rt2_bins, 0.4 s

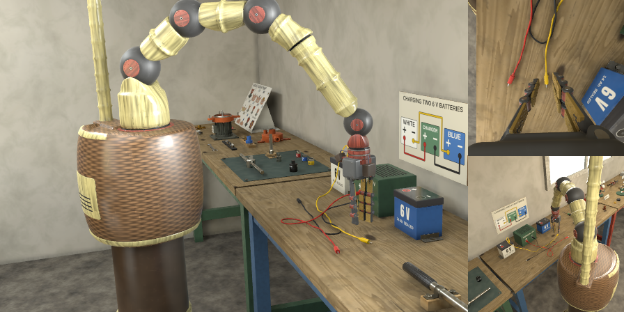R 456 -536 79, -1 -2 -100, 100 2 -1, 31. Base. Camera -697 -1695 643, 52 83 -22, 84 -54 -6

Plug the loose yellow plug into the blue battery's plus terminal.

0 127 127 124 129 128 125 195 128 128 128
